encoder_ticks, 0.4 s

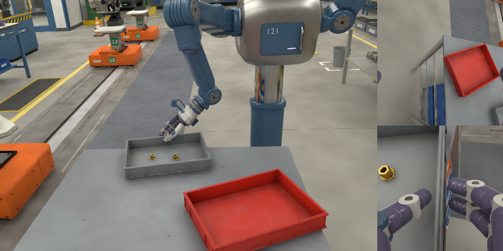R joints 113 23 133 45 72 110, 368 -445 39, 25 -73 -64, -96 -26 -9, 18, tips 0 -18 145, 12 16 146, -12 17 146. L joints 168 19 104 22 -24 67, 644 234 422, 66 -33 -67, -6 -92 39, 126, tips 0 75 145, 12 -74 147, -12 -74 147. Torso joints 830. Camera 1503 -243 621, -90 -9 -42, -7 100 -6
3335,2307,3565,2560,2870,3295,18,0,-18,145,12,16,146,-12,17,146,3962,2259,3236,2301,1780,2808,126,0,75,145,12,-74,147,-12,-74,147,830

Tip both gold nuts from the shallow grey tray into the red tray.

3315,2294,3553,2559,2864,3310,19,0,-19,145,12,17,147,-12,18,146,3962,2259,3237,2300,1781,2808,126,0,75,145,12,-74,147,-12,-74,147,830
